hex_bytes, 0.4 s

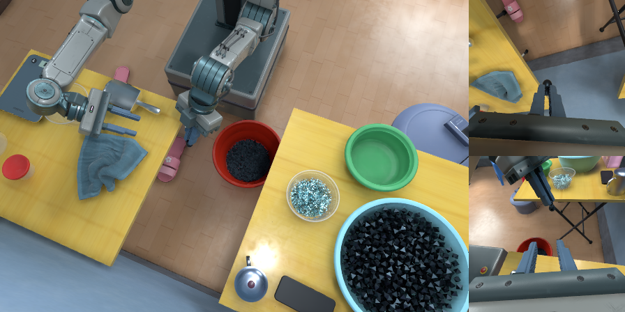R -290 756 337, 83 54 -11, -16 4 -99, 32. L -140 770 305, -33 88 -32, 69 0 -72, 7. Camera 919, -3 95 31, 100 3 0

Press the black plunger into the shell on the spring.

8AD8338C58C67B7707B576125797DC9F17FCB82F3D
